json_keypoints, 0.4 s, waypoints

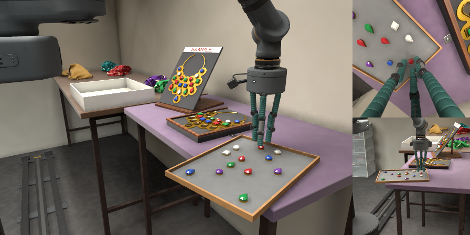R 642 -161 39, -1 1 -100, -13 99 1, 27. Camera 98 -652 325, 46 84 -30, 87 -49 -3
{"arm": {"points": [642.4, -161.3, 159.1, 644.7, -184.1, 38.9, 638.6, -137.1, 39.2]}}

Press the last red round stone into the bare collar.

{"arm": {"points": [643.7, -163.0, 144.6, 646.0, -185.8, 24.5, 639.9, -138.8, 24.8]}}
